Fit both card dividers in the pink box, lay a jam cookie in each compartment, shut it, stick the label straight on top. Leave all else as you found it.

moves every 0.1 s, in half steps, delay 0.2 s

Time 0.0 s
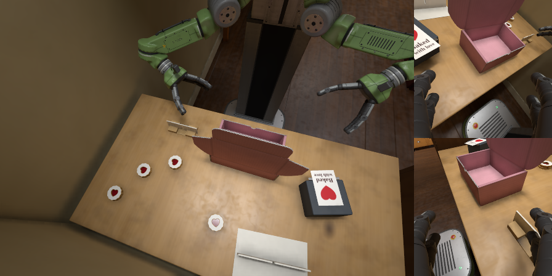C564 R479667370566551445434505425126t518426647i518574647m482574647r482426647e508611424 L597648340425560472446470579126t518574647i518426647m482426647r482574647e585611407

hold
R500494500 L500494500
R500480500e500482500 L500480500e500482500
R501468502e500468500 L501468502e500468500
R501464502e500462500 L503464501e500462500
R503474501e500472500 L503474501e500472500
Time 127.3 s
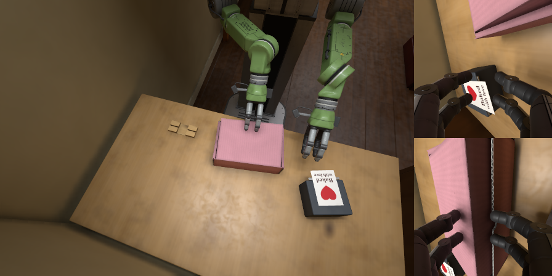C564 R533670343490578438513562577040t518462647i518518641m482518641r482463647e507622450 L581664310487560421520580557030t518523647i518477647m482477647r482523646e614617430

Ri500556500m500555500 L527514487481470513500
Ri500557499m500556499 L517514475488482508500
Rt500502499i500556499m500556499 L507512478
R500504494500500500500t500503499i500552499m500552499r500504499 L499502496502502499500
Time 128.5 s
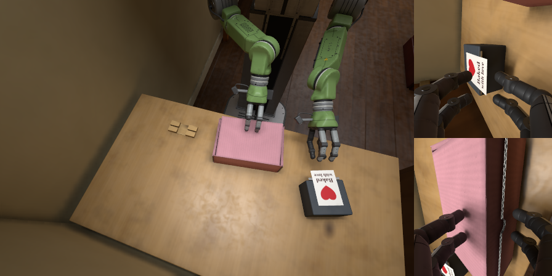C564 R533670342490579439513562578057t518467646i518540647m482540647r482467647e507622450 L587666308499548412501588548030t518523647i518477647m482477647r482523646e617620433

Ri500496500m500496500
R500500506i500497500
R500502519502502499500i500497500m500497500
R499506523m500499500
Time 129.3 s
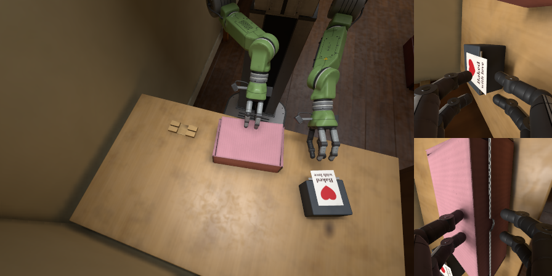C564 R533671346490579439514561578051t518466646i518532647m482533647r482466647e506622453 L587666308499548412501588548030t518523647i518477647m482477647r482523646e617620433

Rt500502500r500502500
hold
Rr500503500
hold
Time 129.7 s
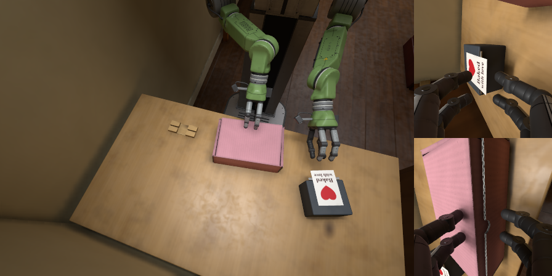C564 R533673346489579440515561578052t518466647i518533647m482533647r482465647e506622453 L587666308499548412501588548030t518523647i518477647m482477647r482523646e617620433

R500504500t500503500
R500510500r500504500
R500512500t500503500
R500512500
R501512502r500503499
R501512502r500502499
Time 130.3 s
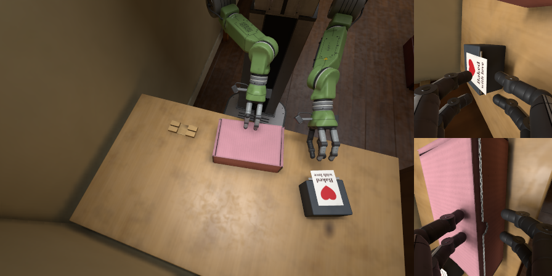C564 R533674346489579440515561578050t518467647i518533647m482533647r482467647e506622453 L587666308499548412501588548030t518523647i518477647m482477647r482523646e617620433

R501510502
hold
R500504500
hold
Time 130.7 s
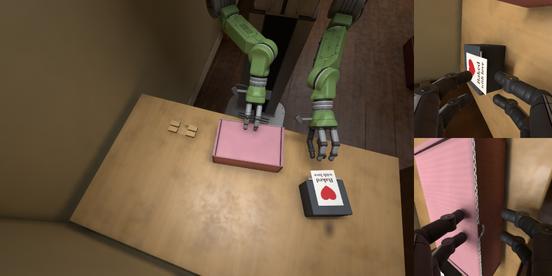C564 R533676346489579440515561578050t518468647i518533647m482533647r482467646e506622453 L587666308499548412501588548030t518523647i518477647m482477647r482523646e617620433

Rt500501500
hold
Lt500498500i500501500m500501500r500499500
R501490510 L501506489500498500500t500495500i500505500m500505500r500495500
R503472520 L502512474498496501500t500495500
R503444522t500500499r500500501 L503520459t500495500i500505500m500505500r500495500
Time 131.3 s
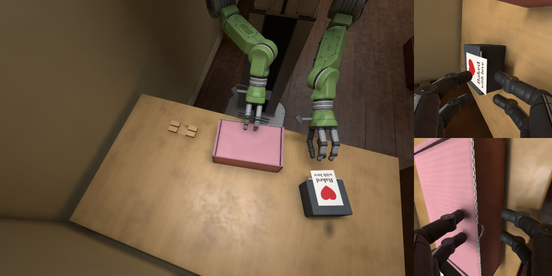C564 R533676347489579440515561578049t518468647i518533647m482533647r482468646e505622453 L587667308500548412501588548028t518522647i518478647m482478647r482522646e616620432

R504422518t500499500r500498501 L504524454498498501500t500495500i500505500m500505500r500495500
R502422512 L502522457t500495500i500505500m500505500r500495500
R502440506r500499500 L500518464t500495500i500505500m500505500r500495500
R501466504 L501512478t500495500i500505500m500505500r500495500
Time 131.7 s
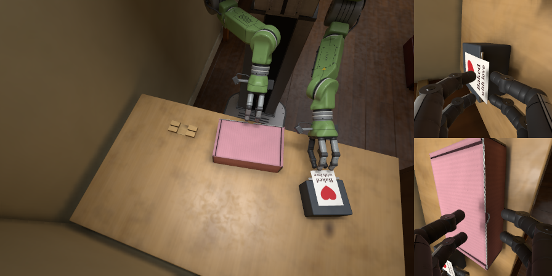C564 R534663350489579440515561578050t518467647i518533647m482533647r482467647e503619455 L588671299501547412499589547015t518515647i518484647m482484647r482516647e612623425

R501486502 Lt500495500i500505500m500505500r500495500
Lt500495500i500505500m500505500r500495500
R500498500 Lt500495500i500505500m500505500r500495500
Lt500495500i500505500m500505500r500495500
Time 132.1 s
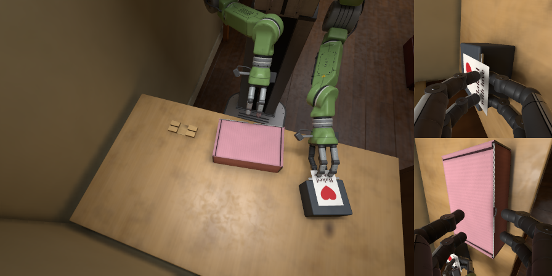C564 R534659351489579440515561578050t518467647i518533647m482533647r482467647e503619455 L588673296501547412499588547003t518509647i518490647m482490647r482510647e611624422

L500500500i500505500m500505500r500495500
Lt500496498i500506497m500506497r500495498
Lt500492495i500512493m500512493r500489494
Lt500488493i500517490m500517490r500484491
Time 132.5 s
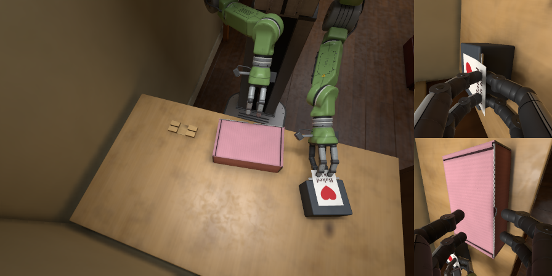C564 R534658351489579440515561578050t518467647i518533647m482533647r482467647e503619455 L588673296501547412499588547000t518507648i518492648m482492648r482507647e611624422

Lt500489494r500485492
Li500516492m500516492r500487493
hold
Li500515493
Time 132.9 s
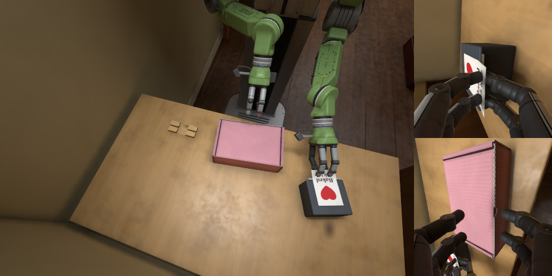C564 R534658351489579440515561578050t518467647i518533647m482533647r482467647e503619455 L588672296501546411499589546000t518505646i518493646m482493646r482505645e611624422

R500500500
hold
R500500500
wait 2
R497498497503506495500t500504500i500496500m500496500r500504500 L500482506
R490496491507512489500t500510500i500491500m500490500r500510500 L499460511
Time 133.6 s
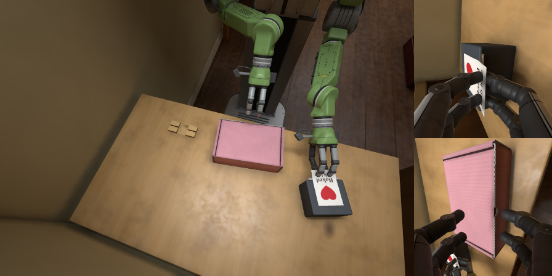C564 R534659350489579440515561578050t518467647i518533647m482533647r482467647e504619455 L588672296501546411499589546000t518505646i518493646m482493646r482505645e611624422

R484494484513520481500t500512500i500488500m500488500r500512500 L499432517
R478496480518528473500t500505500i500495500m500496500r500505500 L495414516
R471492472524538464500t500505498i500493498m500493498r500507498 L479416524500502500500
R465492465527544461500t500503500i500498500m500497500r500502500 L455432536500504500500
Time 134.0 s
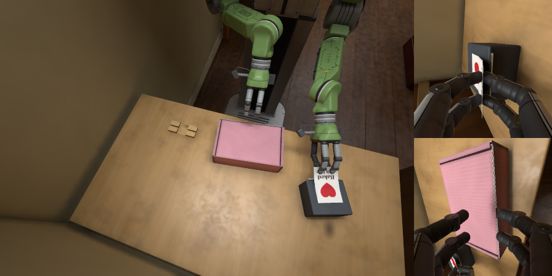C564 R531658348491584446528554579031t518477647i518524647m482524647r482476647e508619451 L588663298501547412499588547000t518505645i518493646m482493646r482505645e613621426

R464492462528546459500t500502500i500498500m500497500r500503500 L430460549500506500500
R462492462530546456500t500505499i500493498m500493498r500507498 L415486554500508500500
R462492462530546456500t500501500i500499500m500499500r500501500 L406500559500510500500
R463492464530546456500t500502499i500498499m500497499r500503499 L404502560500510500500
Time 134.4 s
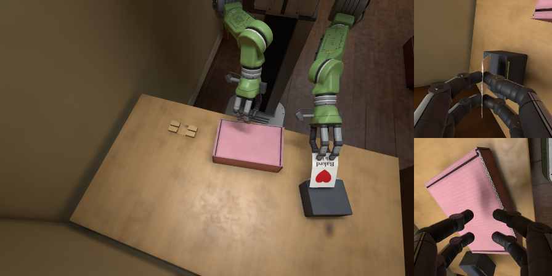C564 R525657342503593464563526573026t518480646i518522646m482520646r482479646e513616436 L577652306498547412501588547000t518505645i518493646m482493646r482505645e619619427

R463494464530548456500t500505499i500494499m500493498r500507498 L403502562498510501500
R463492464530548458500t500500501i500500501m500500501r500500501 L402502561498510501500
R461492465530546458500t500503499i500495499m500495499r500505499 L403504562500510500500
R461494467528546457500t500496501i500503502m500505502r500495502 L402504561502510499500
